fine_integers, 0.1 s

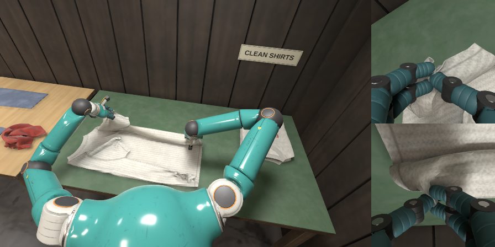R 533 -223 880, 55 -15 -82, 27 96 0, 0, tips 0 -8 145, 12 4 146, -12 3 147. L 644 208 982, 67 -22 -71, -61 -70 -36, 0, tips 0 5 141, 12 -6 144, -12 -7 144. Base. Camera -159 -53 1652, 71 -13 -69, -13 -99 5
53264,-22327,87976,3485,25176,-1071,0,0,-762,14518,1152,378,14603,-1151,335,14703,64395,20825,98190,-25777,11717,-11601,0,0,484,14109,1152,-634,14398,-1151,-692,14432,0,0,0

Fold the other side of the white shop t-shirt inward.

53266,-22327,87972,3484,25173,-1069,0,0,2280,12465,1151,-1958,13200,-1151,-2316,13080,64415,20792,98222,-25751,11684,-11610,0,0,-1599,12802,1152,1076,13476,-1151,1172,13487,-4,-9,4
